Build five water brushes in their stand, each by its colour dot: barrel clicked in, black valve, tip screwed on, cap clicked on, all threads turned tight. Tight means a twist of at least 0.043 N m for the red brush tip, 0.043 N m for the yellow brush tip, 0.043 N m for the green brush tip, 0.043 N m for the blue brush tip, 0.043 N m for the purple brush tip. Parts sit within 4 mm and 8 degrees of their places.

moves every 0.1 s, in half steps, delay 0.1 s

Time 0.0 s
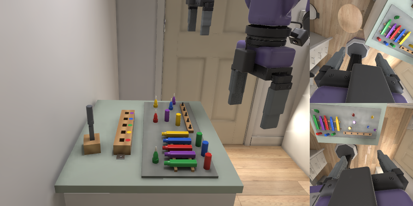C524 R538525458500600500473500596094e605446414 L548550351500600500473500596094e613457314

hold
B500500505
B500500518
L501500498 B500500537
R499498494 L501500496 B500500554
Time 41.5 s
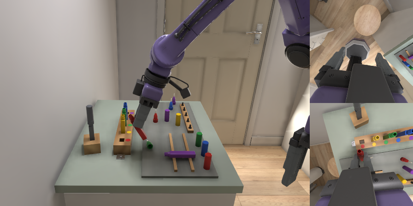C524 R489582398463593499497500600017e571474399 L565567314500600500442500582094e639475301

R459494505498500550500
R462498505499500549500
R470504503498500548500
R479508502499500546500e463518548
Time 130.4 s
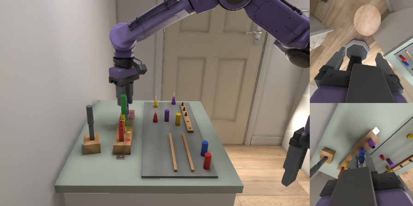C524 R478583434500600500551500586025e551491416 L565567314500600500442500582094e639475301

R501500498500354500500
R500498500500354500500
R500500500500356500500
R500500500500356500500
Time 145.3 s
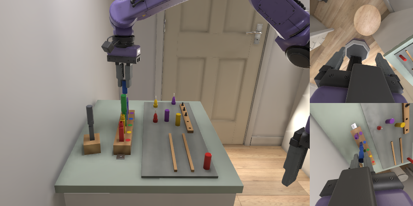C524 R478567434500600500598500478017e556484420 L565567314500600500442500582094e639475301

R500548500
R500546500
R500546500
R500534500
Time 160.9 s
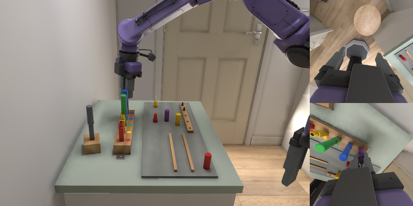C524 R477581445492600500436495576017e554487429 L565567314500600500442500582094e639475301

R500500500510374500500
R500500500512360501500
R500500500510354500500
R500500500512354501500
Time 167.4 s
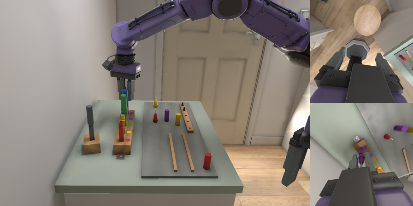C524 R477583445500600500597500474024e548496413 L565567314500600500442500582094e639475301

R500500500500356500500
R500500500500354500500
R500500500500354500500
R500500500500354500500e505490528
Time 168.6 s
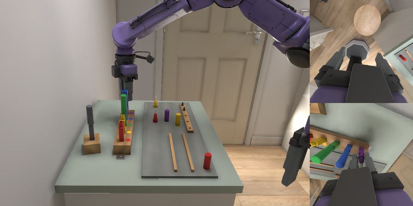C524 R477583445500600500443500582024e551492429 L565567314500600500442500582094e639475301

R500500500500356500500
R500498500500356500500
R501500498500354500500
R501498498500354500500
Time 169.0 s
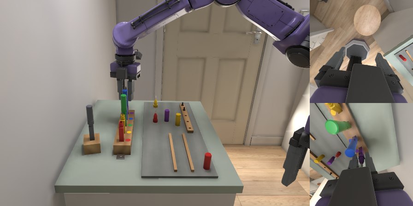C524 R477583445500600500401500515024e552492436 L565567314500600500442500582094e639475301

R503500500500354500500
R500500500500356500500
R500500500500356500500
R500500500500356500500
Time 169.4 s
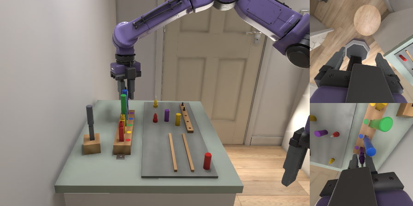C524 R477583445500600500422500438024e554493444 L565567314500600500442500582094e639475301

R500498500500356500500
R500500500500356500500
R500500500498354499500e508536550
R500500500500378500500e508540550
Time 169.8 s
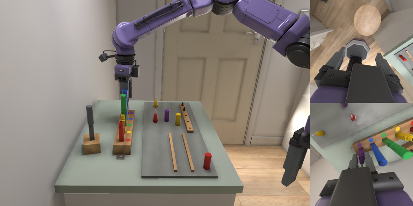C524 R477583445500600500491500400024e555497451 L565567314500600500442500582094e639475301

R500500500500422500500
hold
hold
R501498498500500500497
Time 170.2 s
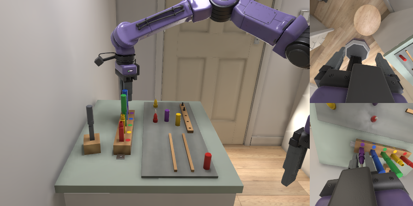C524 R477583446500600500544500410024e556502457 L565567314500600500442500582094e639475301

hold
R500500500500500500497
hold
R500500500500500500497
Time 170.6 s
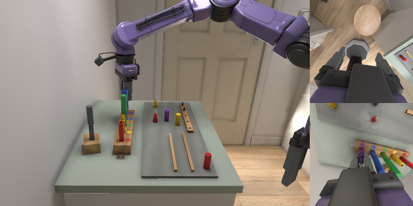C524 R477583445500600500544500410018e556502457 L565567314500600500442500582094e639475301

hold
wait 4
R500500500500546500500
R500500500500590500500
R502500501500630500500
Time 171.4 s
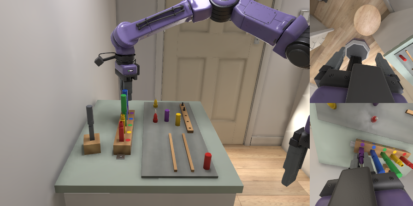C524 R477583445500600500541500409018e556501457 L565567314500600500442500582094e639475301

R500500500500642500500
R500502500500644500500
R500502500500644500500
R500502500500644500500
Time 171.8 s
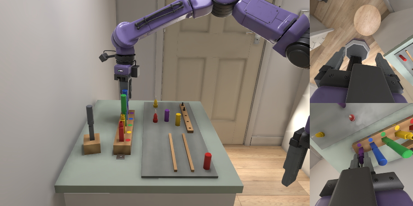C524 R477583445500600500468500405018e555497451 L565567314500600500442500582094e639475301

R500502500500646500500
R500502500501646498500
R500502500501646498500
R500502500501644498500
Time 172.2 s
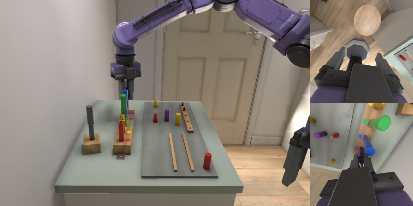C524 R477583445500600500414500449018e554493444 L565567314500600500442500582094e639475301

R500502500500644500500
R500502500502644501500
R500502500502646501500
R500502500500646500500
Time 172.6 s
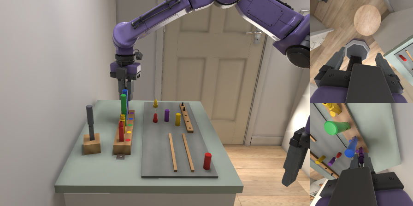C524 R477583445500600500407500537018e552492436 L565567314500600500442500582094e639475301

R500502500500646500500
R500500500500644500500
R500500500500644500500
R500500500500644500500
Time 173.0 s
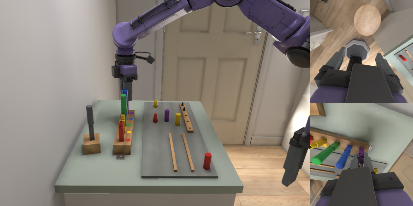C524 R477583445500600500464500593018e551492429 L565567314500600500442500582094e639475301

R500500500500646500500
R500500500500644500500
R500500500500646500500
R500500500500644500500
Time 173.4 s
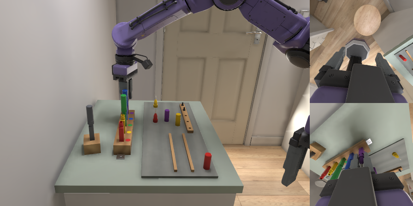C524 R477584445500600500533500594018e550493423 L565567314500600500442500582094e639475301

R500500500500646500500
R500500500500644500500
R500500500500646500500
R500500500500646500500e493516468
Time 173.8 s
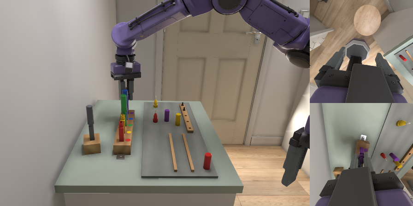C524 R477584445500600500595500531018e549494418 L565567314500600500442500582094e639475301

R500500500502646501500
R500500500502644501500
R500500500502644501500
R500500500500644500500
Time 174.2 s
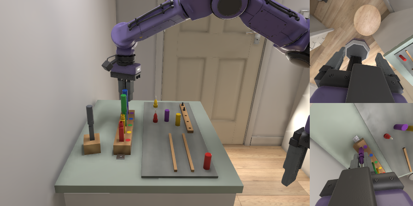C524 R477584445500600500588500453018e548497414 L565567314500600500442500582094e639475301

R500500500500638500500
R500500500500602500500
hold
hold
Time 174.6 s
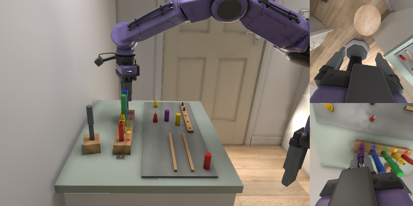C524 R477584445500600500531500405019e548498411 L565567314500600500442500582094e639475301

hold
hold
hold
R500500500500522500500
R500500500500542500500e498510489
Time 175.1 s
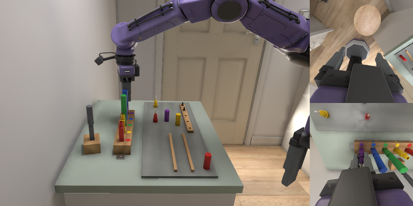C524 R477584445500600500523500403018e548498411 L565567314500600500442500582094e639475301

R500500500500542500500
hold
hold
hold
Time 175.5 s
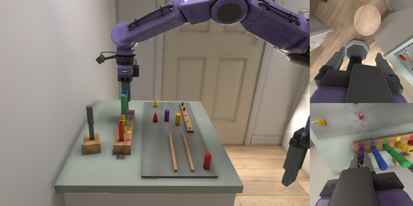C524 R477584445500600500504500400018e547500410 L565567314500600500442500582094e639475301

hold
R500500500500502500509
hold
hold
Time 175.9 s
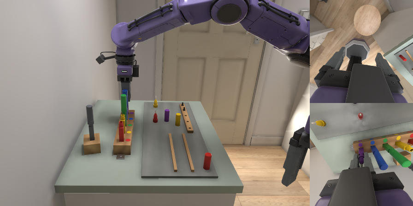C524 R477584445500600500503500400018e547500410 L565567314500600500442500582094e639475301

hold
R500484500
R500456500
R513436499502494501500
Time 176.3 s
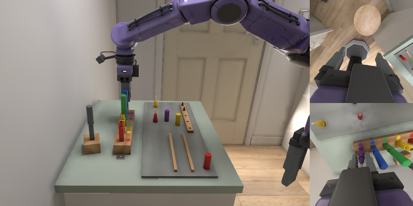C524 R477583445500600500502500400027e547500410 L565567314500600500442500582094e639475301

R536432498500484500500
R566456498500470500500
R589492500500460500500
R603524497500452500500
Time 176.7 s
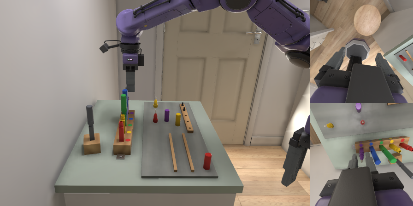C524 R483574445500600500512500401027e552492408 L565567314500600500442500582094e639475301

R610544498501450498500
R610552498501448498500e537466470
R610554498501448498500
R600552498500448497500
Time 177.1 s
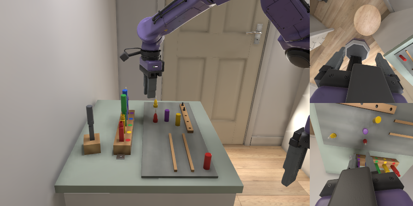C524 R500580445500600500539500408027e559484402 L565567314500600500442500582094e639475301

R586548497500448497500
R562538500498456499500
R536522498500472500500
R514508501
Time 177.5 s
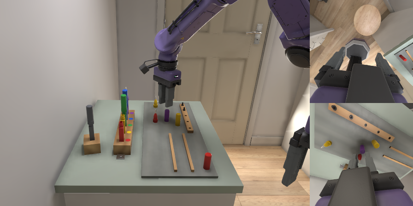C524 R514588445500600500562500422027e563480401 L565567314500600500442500582094e639475301

hold
R500500500
hold
R500504500
R500520500
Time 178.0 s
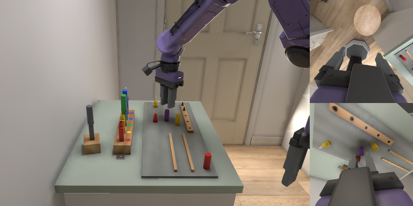C524 R515588444500600500565500424027e563479402 L565567314500600500442500582094e639475301

R500538500
R500544500
R500540500
R500530500
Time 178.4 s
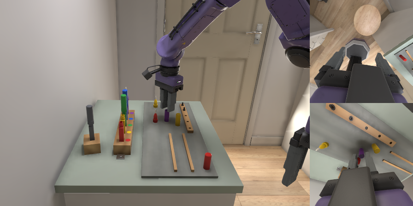C524 R515592444500600500565500424027e561481403 L565567314500600500442500582094e639475301

R501522498
R501514498
hold
hold
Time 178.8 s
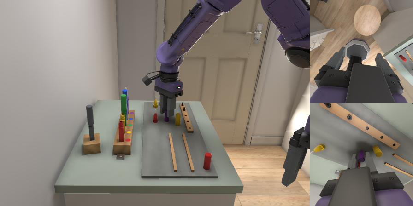C524 R515597444500600500565500424027e559483404 L565567314500600500442500582094e639475301

R500500500500500500474
hold
hold
hold
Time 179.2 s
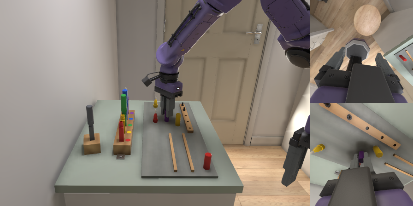C524 R515598444500600500565500424017e559483404 L565567314500600500442500582094e639475301

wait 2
R502472501
R497446500500496500500
R474416501500484500500
R451402499500470500500e521480495
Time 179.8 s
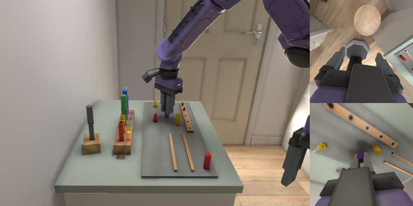C524 R514593445500600500565500424017e560482403 L565567314500600500442500582094e639475301

R424398502500458500500
R408402501500454500500
R400408502500452500500
R396412501500452500500
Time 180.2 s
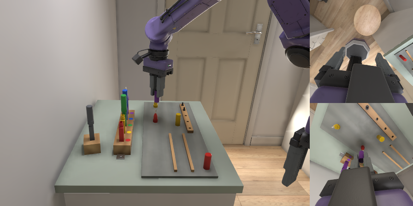C524 R505579445500600500578500438017e563479404 L565567314500600500442500582094e639475301

R393418502500452500500
R393430502500452500500
R404460503500452500500
R422490503500456500500
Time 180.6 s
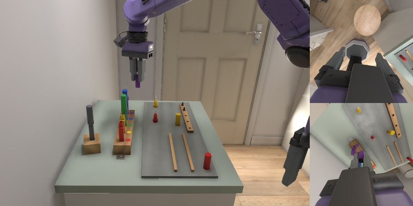C524 R486564445501600500593499464017e559481411 L565567314500600500442500582094e639475301

R450506501499468502500
hold
R493502500
hold
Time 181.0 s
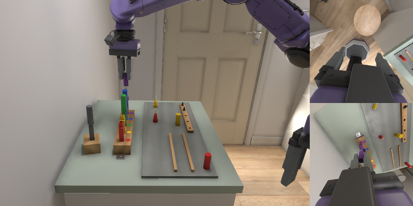C524 R477564445501600500598499481017e553487417 L565567314500600500442500582094e639475301

hold
hold
R500510500
R500522500
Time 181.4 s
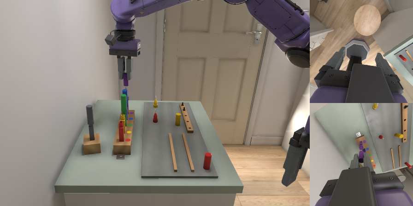C524 R477564445500600500598500481017e553487417 L565567314500600500442500582094e639475301

R500536500
R500546500
R500550500
R500548500
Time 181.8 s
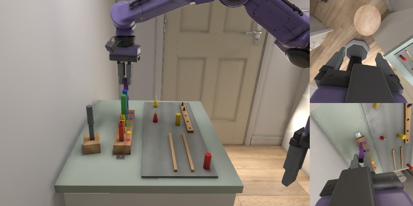C524 R477568445500600500598500481017e552489417 L565567314500600500442500582094e639475301

R500546500
R500546500
R500536500
hold
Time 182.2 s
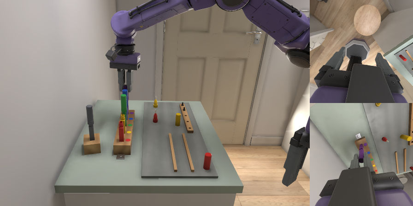C524 R477575445500600500598500481017e550492417 L565567314500600500442500582094e639475301

R499530502500500497500
hold
R498530503500500497500
hold
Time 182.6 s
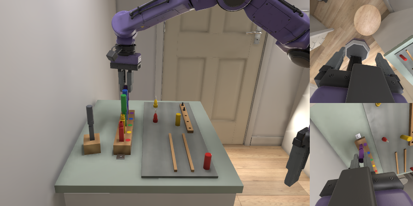C524 R477575445499600501598501481017e550492417 L566567314500600500442500582094e639475301

hold
hold
R498514503e496506495
R498498503
R498496503
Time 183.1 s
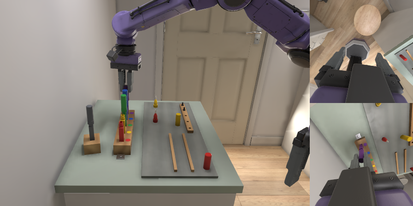C524 R477575445499600501598501481017e550492416 L566567314500600500442500582094e639475301

hold
R500496500
hold
hold
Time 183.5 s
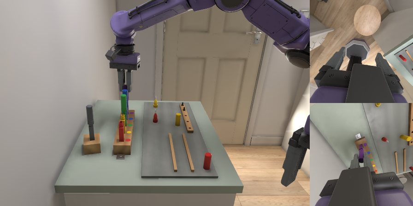C524 R477575446501600500598499481017e550492416 L565567314500600500442500582094e639475301

hold
R500496500500500500510
hold
hold
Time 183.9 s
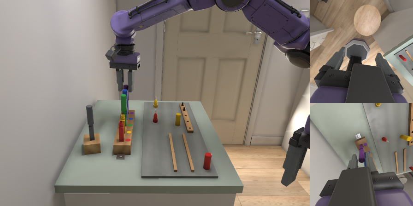C524 R477575445500600500598500481027e550492416 L565567314500600500442500582094e639475301

hold
R500486500
R500458500
R524446508500492500500
R564456521500480500500
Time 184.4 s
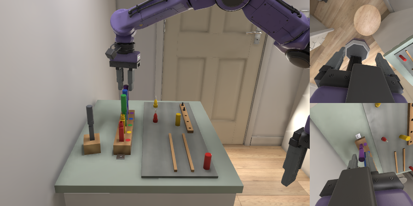C524 R477573446501600500598499481027e551491416 L565567314500600500442500582094e639475301

R603484535500468500489
R623508544500462500500
R631522547500460500500
R631532547500460500500e555446505
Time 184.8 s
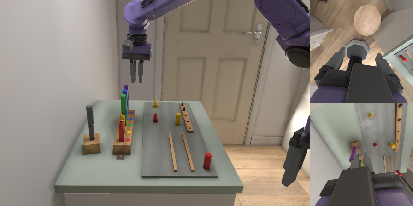C524 R487568449500600500600500492016e559480415 L565567314500600500442500582094e639475301

R629538546501460498500e551454512
R629544546501460498500e545462520
R626550544501462498500
R623558544500462497500
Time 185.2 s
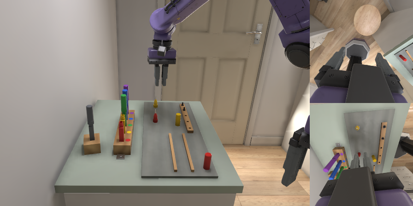C524 R510573457500600500598500517016e568472417 L565567314500600500442500582094e639475301

R606566537500460497500
R585570529500460497500
R554558517501466498500
R529538508
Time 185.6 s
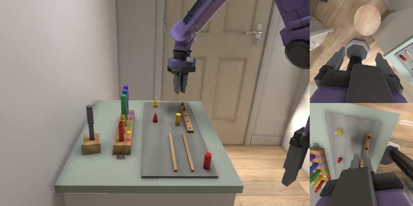C524 R528584464500600500592500538016e572468425 L565567314500600500442500582094e639475301

hold
R503504500500498500500
hold
hold
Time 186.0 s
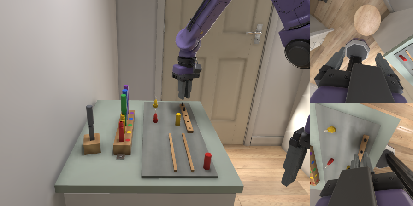C524 R532588465501600500588499547016e572469428 L565567314500600500442500582094e639475301

R499522502
R499544502
R499558502
R499554502
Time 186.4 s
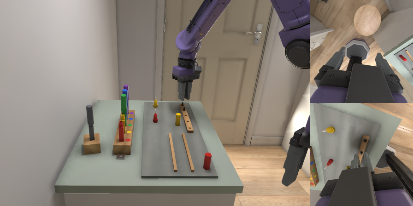C524 R532591465501600500588499547016e570470429 L565567314500600500442500582094e639475301

R499542502
R500530500
hold
hold
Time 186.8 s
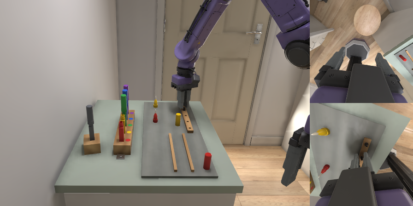C524 R532599465501600500588499547016e566474433 L565567314500600500442500582094e639475301

hold
R500500500499498502484
hold
hold
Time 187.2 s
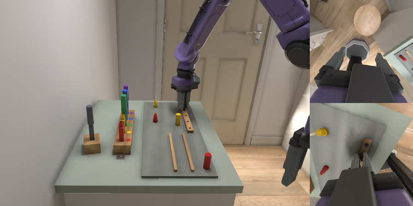C524 R532600465500600500588500547005e566475433 L565567314500600500442500582094e639475301

R501500498500500500500
hold
hold
hold
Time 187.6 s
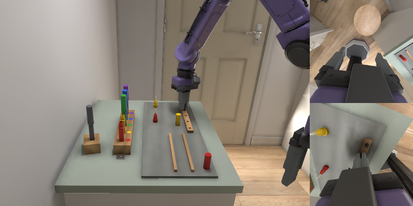C524 R532600465500600500588500547005e566475434 L565567314500600500442500582094e639475301

hold
R500470500
R497440498500498500500
R480408480500490500500
